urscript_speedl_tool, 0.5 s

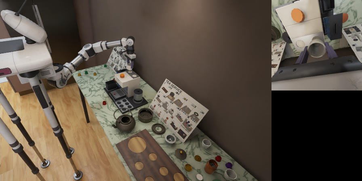R -22 679 1218, 1 100 -1, -54 1 84, 54. Base. Camera 964, 3 62 78, 100 -4 0

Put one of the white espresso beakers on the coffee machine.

speedl(in_tool([-0.003, 0.002, 0.031, 0.00, 0.00, 0.00]), a=5)
rq_move(144)
set_base([0.000, 0.000, 0.000])
